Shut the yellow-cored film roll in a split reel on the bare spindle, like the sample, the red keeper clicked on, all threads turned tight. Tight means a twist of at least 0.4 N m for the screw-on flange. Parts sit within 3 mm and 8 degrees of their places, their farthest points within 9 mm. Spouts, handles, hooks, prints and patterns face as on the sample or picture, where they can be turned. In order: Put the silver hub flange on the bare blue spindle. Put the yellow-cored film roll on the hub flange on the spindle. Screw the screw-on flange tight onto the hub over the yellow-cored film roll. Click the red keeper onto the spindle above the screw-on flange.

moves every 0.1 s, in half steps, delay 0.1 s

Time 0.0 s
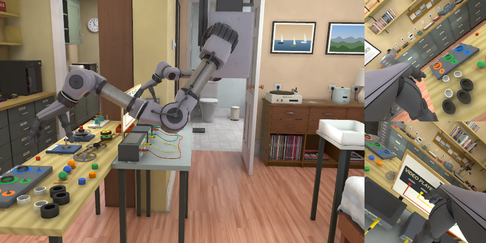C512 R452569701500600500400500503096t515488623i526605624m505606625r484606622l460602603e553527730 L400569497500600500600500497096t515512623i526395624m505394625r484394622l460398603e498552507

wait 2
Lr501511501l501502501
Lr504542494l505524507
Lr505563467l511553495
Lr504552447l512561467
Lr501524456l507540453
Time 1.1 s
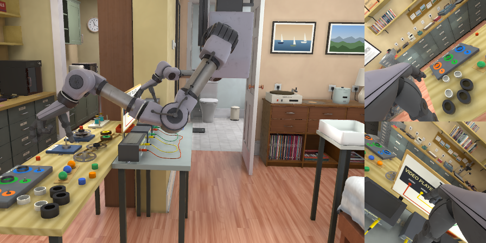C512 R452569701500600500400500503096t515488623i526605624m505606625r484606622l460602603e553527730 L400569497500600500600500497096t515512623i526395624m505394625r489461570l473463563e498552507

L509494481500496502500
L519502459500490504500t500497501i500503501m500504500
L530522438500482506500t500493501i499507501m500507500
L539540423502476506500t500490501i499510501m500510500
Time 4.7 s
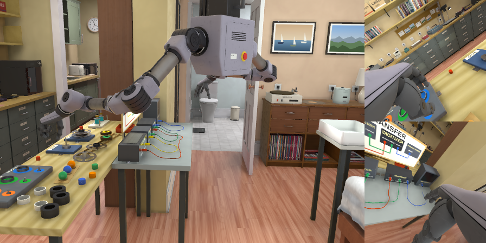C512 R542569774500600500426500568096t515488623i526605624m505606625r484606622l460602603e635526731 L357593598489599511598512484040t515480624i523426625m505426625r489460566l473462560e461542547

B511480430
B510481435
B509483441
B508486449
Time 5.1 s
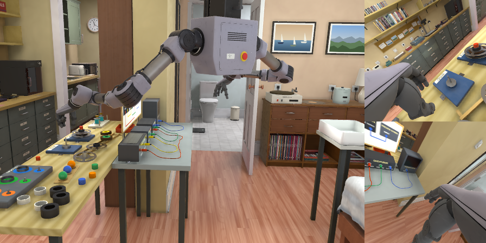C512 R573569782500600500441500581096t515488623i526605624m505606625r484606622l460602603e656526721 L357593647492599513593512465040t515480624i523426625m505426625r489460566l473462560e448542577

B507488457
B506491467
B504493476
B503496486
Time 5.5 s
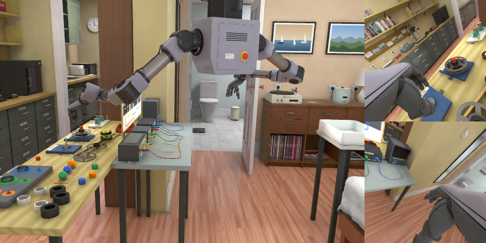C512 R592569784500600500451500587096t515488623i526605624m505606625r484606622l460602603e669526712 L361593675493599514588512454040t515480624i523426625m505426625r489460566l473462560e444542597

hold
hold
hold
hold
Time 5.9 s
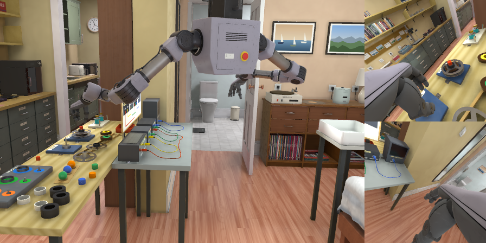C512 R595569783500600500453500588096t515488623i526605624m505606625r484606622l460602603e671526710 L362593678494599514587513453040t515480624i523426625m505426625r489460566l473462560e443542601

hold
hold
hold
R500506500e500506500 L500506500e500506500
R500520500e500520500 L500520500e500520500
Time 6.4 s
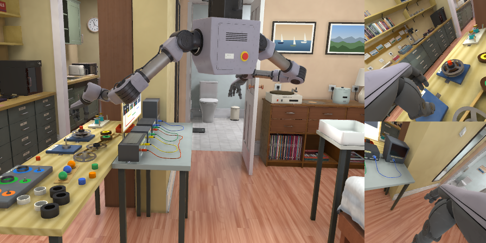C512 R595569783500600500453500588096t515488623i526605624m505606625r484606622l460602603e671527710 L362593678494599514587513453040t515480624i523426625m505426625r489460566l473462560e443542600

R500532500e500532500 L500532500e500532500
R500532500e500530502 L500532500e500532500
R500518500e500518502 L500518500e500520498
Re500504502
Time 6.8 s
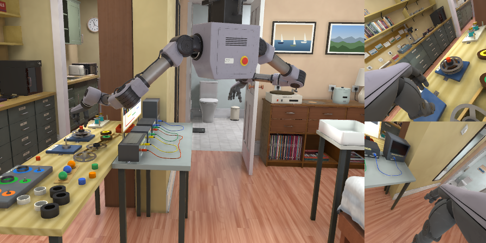C512 R595576783500600500453500588096t515488623i526605624m505606625r484606622l460602603e671532710 L362599678494599514587513453040t515480624i523426625m505426625r489460566l473462560e443547601

R500500500
hold
hold
L502502498
L505508486500496500500
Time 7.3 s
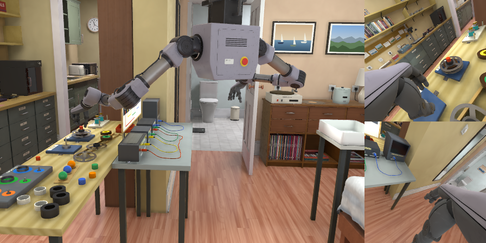C512 R595576783500600500453500588096t515488623i526605624m505606625r484606622l460602603e671533710 L362599678494599514587513453040t515480624i523426625m505426625r489460566l473462560e443548600

L512516467500490498500
L518530445502484496500
L525544428502478496500
L532554414502472496500
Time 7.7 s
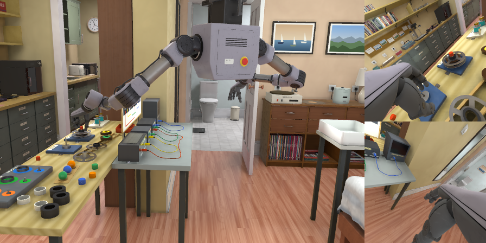C512 R595576784500600500453500588096t515488623i526605624m505606625r484606622l460602603e671533710 L365604670494599514591511460040t515480624i523426625m505426625r489460566l473462560e444546595

L536554409502468496500
L536548407502468494500
L534542407502468494500
L532534416502472496500
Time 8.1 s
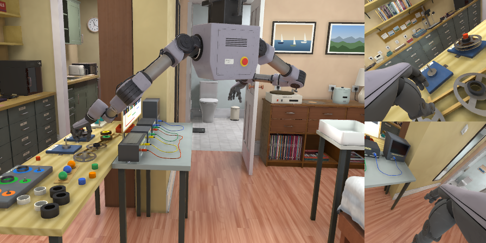C512 R595576784500600500453500588096t515488623i526605624m505606625r484606622l460602603e671533710 L372615651494599514598508482040t515480624i523426625m505426625r489460566l473462560e449541582

L529526430502480496500
L521518450502486496500
L510512471502492498500
L505510488500496500500
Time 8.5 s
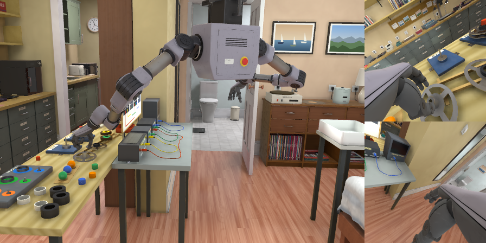C512 R595576783500600500453500588096t515488623i526605624m505606625r484606622l460602603e671533710 L377620638495599514600506496040t515480624i523426625m505426625r489460566l473462560e450534574

L504510494
hold
hold
hold
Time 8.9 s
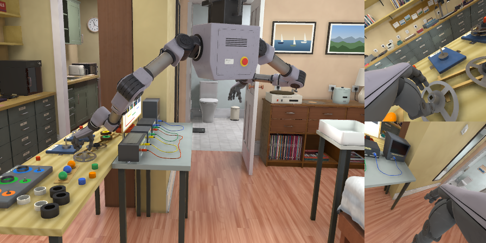C512 R595576783500600500453500588096t515488623i526605624m505606625r484606622l460602603e671533710 L378621636494599514600506497040t515480624i523426625m505426625r489460566l473462560e451535573

L502510502t500498500m500501500
L502518504t500494499i500503499m500503499r500500499l500500499
L502524504t500499500i500501500m500501500r500499500l500501500
L500526504t500498500i500501500m500501500l500500499
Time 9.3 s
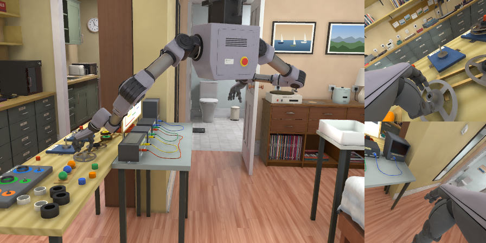C512 R595576783500600500453500588096t515488623i526605624m505606625r484606622l460602603e671533710 L378624637494599514600506497035t515477624i523427625m505427625r489460566l473462559e453538574

L500526504t500495499i500502500m500503499r500500499
L500522504t500498500i500502500m500503500r500501500l500499500
L500514502t500497500i500504500m500504500l500500501
Lt500498501i500504501m500503501r500500501
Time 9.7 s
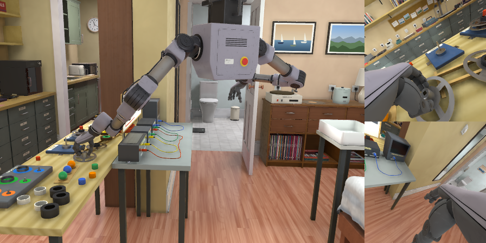C512 R595576784500600500453500588096t515488623i526605624m505606625r484606622l460602603e671533710 L378629638494599514600506497030t515475624i523429625m505430625r489460565l473462559e457545577

Li500504500m500504500
Lt500497500i500505500m500504500
Lt500496500i499506500m500505500
Lt500496500m500504500
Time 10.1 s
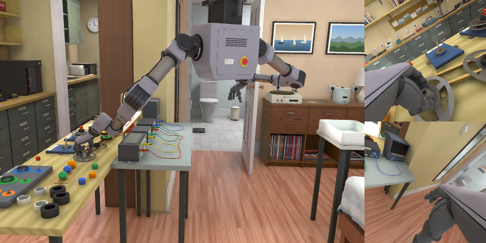C512 R595576783500600500453500588096t515488623i526605624m505606625r484606622l460602603e671533710 L378629638494599514600506497023t515472624i522434625m505434625r489460566l473463560e458546578

Lt500499500m500505500
Lm500501500
L498498500t500494498i500504499m500502499r500500499l500500499
L492488501498500498500t501488497i500506498m500503498r500500497l500500498
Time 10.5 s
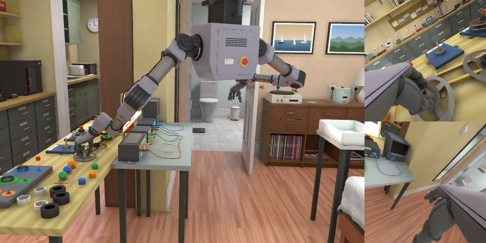C512 R595576783500600500453500588096t515488623i526605624m505606625r484606622l460602603e671533710 L378629638494599514600506497020t515472625i522437626m505437625r489460566l473463560e458546578

L480474501t501485496i499507498m500505498l500500497
L454462501494502498500r500500497
L428458501492504499500i499508498m500505498r500500497l500500498
L410452504490506499500l500500498
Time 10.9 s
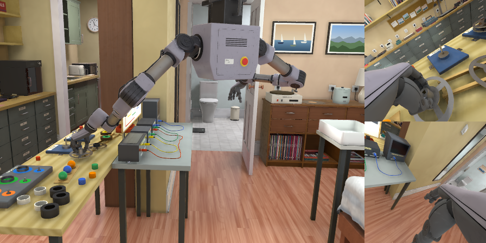C512 R595576783500600500453500588096t515488623i526605624m505606625r484606622l460602603e671533710 L372623638496599511600505496018t515470624i522437626m505437625r489460563l473463557e453542578

L404450503488508497500m500506498r500500497l500500498
L412452502488506497500
L420452502488504497500r500499497l500499498
L440462500490502499500
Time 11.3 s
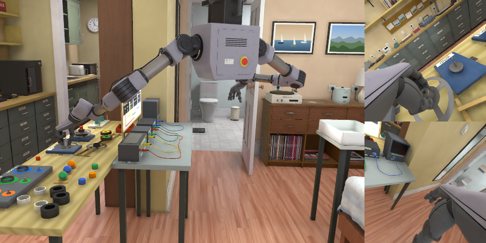C512 R595576783500600500453500588096t515488623i526605624m505606625r484606622l460602603e671533710 L353613638498600504600502491017t515470624i522437626m505438625r489460560l473463555e443539587

L458474499494502498500
L480488499496500500500r500499498l500499498
L494496500
hold
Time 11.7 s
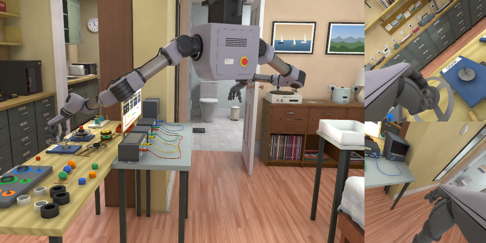C512 R595576783500600500453500588096t515488623i526605624m505606625r484606622l460602603e671533710 L345608638500600499600500490017t515470624i522437626m505438625r488458557l473461552e439539594

Lr500499499l500499499
B501500499
B506500489
B513500473
B520500460
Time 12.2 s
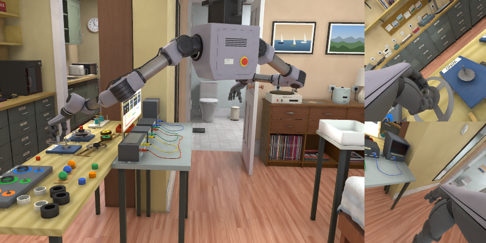C512 R596576783500600500454500589096t515488623i526605624m505606625r484606622l460602603e671533710 L345609640499600499599501489017t515470624i522437626m505438625r488457556l472460551e438539596

B520500461
B514501473
hold
hold
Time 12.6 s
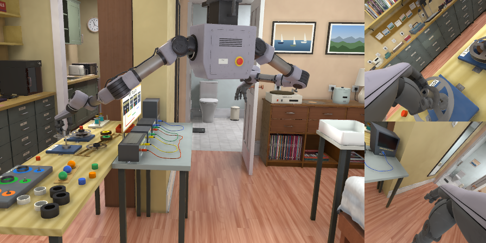C512 R606575786500600500463500593096t515488623i526605624m505606625r484606622l460602603e674533704 L342608670499600499598501479017t515470624i522437626m505438625r488457556l472460551e430539616

Lt503487497
hold
hold
hold
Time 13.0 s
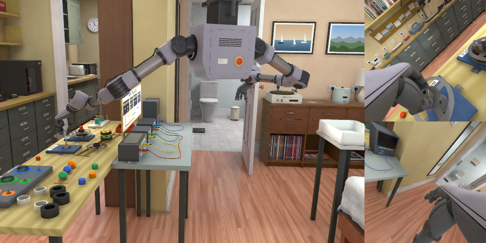C512 R606576786500600500463500593096t515488623i526605624m505606625r484606622l460602603e674533704 L342608669499600499598501479017t516470625i522437626m505438625r488457556l472460551e430539616

hold
L500504502
L502508502502500502500
L504510504504500504500
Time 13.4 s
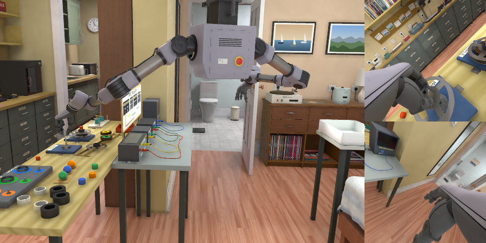C512 R606576785500600500463500593096t515488623i526605624m505606625r484606622l460602603e674533704 L342609669499600499598501479017t516470625i522437626m505438625r488457556l472460551e430540616

L504510502
L502512502
L500510502500500502500t500487496m500505498
L500510500
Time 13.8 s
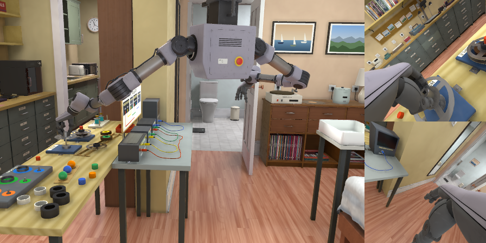C512 R606576786500600500463500593096t515488623i526605624m505606625r484606622l460602603e674533704 L342611670497600501598503479017t516470625i522437626m505438625r488457556l472460551e431542616

L500512498
L500512500
L500510502
L500510500
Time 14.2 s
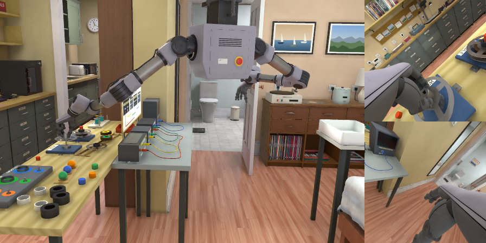C512 R606576786500600500463500593096t515488623i526605624m505606625r484606622l460602603e674533704 L342613670497600501598503479017t515470624i522437626m505438625r488457556l472460551e432544617

L500510498
L500512500
L500512502
L500510500
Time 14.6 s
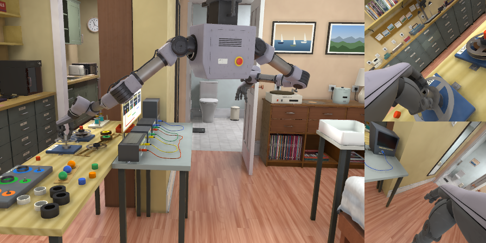C512 R606576785500600500463500593096t515488623i526605624m505606625r484606622l460602603e674533704 L342616670497600501598504479017t515470624i522437626m505438625r488457556l472460551e433545619

L500510500
L500510500
L500512500
L500510500
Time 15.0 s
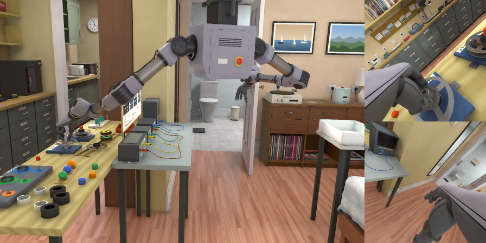C512 R606576786500600500463500593096t515488623i526605624m505606625r484606622l460602603e674533704 L342618670497600501598503479017t515470624i522437626m505438625r488457556l472460551e434547621

L500510502
L500510502
L500512500
L500512500t503487496
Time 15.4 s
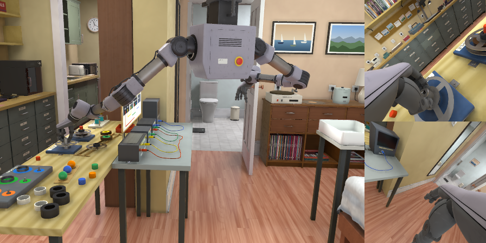C512 R606576785500600500463500593096t515488623i526605624m505606625r484606622l460602603e674533704 L342620670497600501598504479017t515470624i522437626m505438625r488457556l472460551e435548623

L500512500
L500512498
L500510498
L500510498t500488497m500507497
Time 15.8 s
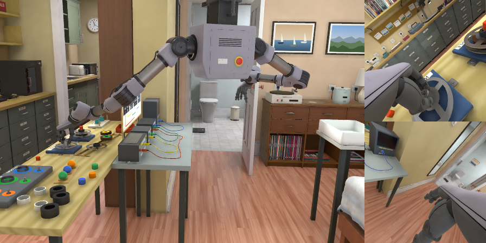C512 R606576786500600500463500593096t515488623i526605624m505606625r484606622l460602603e674533704 L342623670497600501598504479017t517469624i522438626m505437625r488457556l472460551e435550625

L500510498
L500508498
hold
L500500498
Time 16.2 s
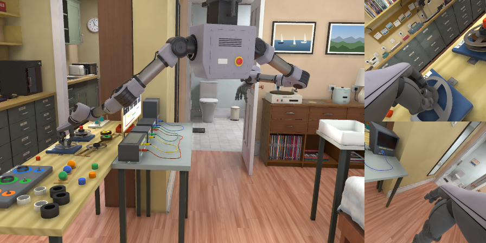C512 R606576786500600500463500593096t515488623i526605624m505606625r484606622l460602603e674533704 L342624670497600501598504479017t516470624i522439626m505437625r488457556l472460551e436551626

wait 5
Lt500493498i500503499m500503499
Lt500499500i500501500m500501500
Lt500501500i500499500m500499500
hold
Lt500501500i500499500m500499500
Lt500501500i500499500m500499500
Lt500505500i500495500m500495500
Lt499509500i501489499m500492500r500502504l500501504
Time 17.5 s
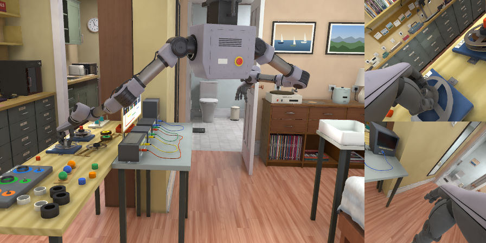C512 R606576786500600500463500593096t515488623i526605624m505606625r484606622l460602603e674533704 L342624670497600501598504479021t517472625i522436626m505436625r488457556l472460551e436550626

Lt498514499i501488499m500489500r500503506l501502505
Lt498517499i501489500m500489500r500503507l501502506
Lt499518498i501490500m500489500r500501506l500501504
Lt500513499i501490500m500489500r500500504l500500503
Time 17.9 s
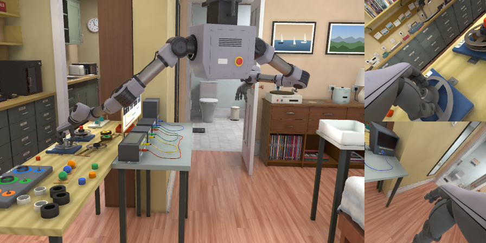C512 R606576786500600500463500593096t515488623i526605624m505606625r484606622l460602603e674533704 L342624670497600501598503479045t515485624i523424625m505424625r489460561l473462556e436550626

Lt500509500i501489500m500489500r500499503l500500502
Lt500506501i501489500m500489500
Lt500507501i501489500m500489500
Lt500508501i501489500m500489500
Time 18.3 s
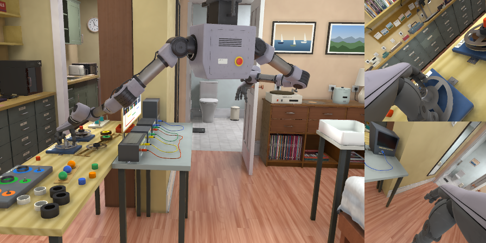C512 R606576786500600500463500593096t515488623i526605624m505606625r484606622l460602603e674533704 L342624670497600501598504479073t515499624i524411625m505411625r489460566l473462559e436551626

hold
hold
hold
hold
